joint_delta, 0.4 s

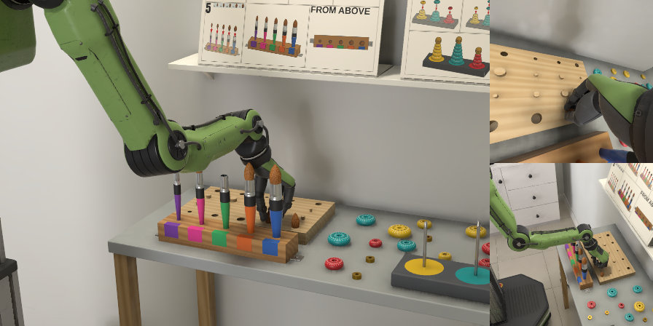R joints 14 15 74 -67 35, 521 -310 47, -15 12 -98, 79 -58 -19, 2, tips 15 38 124, 24 54 125, 6 56 125, -10 41 65. Torso joints 861. Base. Camera -969 -985 707, 85 42 -31, 43 -90 -3

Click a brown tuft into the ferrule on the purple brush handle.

R501500563435504498t501512496i498495498m500494497r500500496 B500500500
